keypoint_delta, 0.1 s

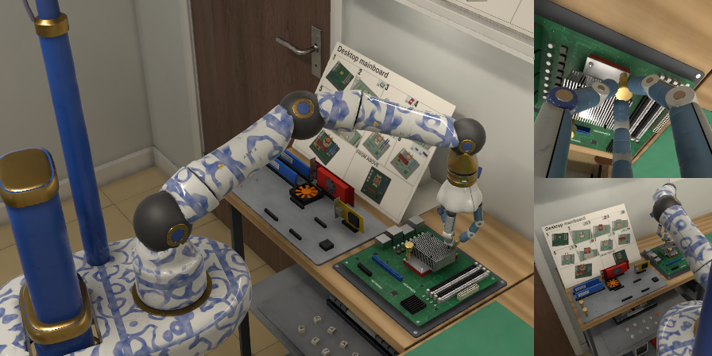R 358 1139 1386, 0 100 0, 47 0 -88, 14, tips 0 -15 146, 15 6 147, -14 6 146. Base. Camera 1212, -2 57 82, 100 4 0

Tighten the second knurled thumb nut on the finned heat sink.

R501498499518501489486501510t500509496i484496492m510497495 B500500500
